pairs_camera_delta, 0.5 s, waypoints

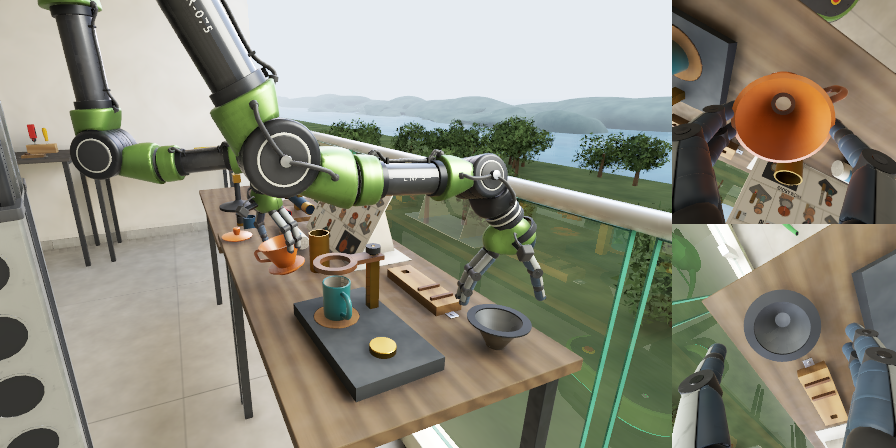R 311 132 734, 1 95 31, -100 2 -3, 126, tips 0 -75 146, 12 74 146, -12 74 146. L -139 47 962, 25 91 32, -71 -5 70, 92, tips 0 56 146, 12 -53 146, -12 -53 146. Base. Camera 471, -1 -95 -31

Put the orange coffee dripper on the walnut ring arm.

R: position x=+3 y=+6 z=+5 rotation rx=+0.2 ry=-0.4 rz=-0.5 thumb thumb_x=+0 thumb_y=+1 thumb_z=+0 index index_x=+0 index_y=+0 index_z=+0 middle middle_x=+0 middle_y=-1 middle_z=+0 | L: position x=+17 y=-14 z=-31 rotation rx=-13.0 ry=-27.5 rz=-24.8 grip=-15 thumb thumb_x=+0 thumb_y=-16 thumb_z=+1 index index_x=+0 index_y=+12 index_z=+0 middle middle_x=+0 middle_y=+14 middle_z=+0 | base forward=+0 left=+0 turn_left=+0.0
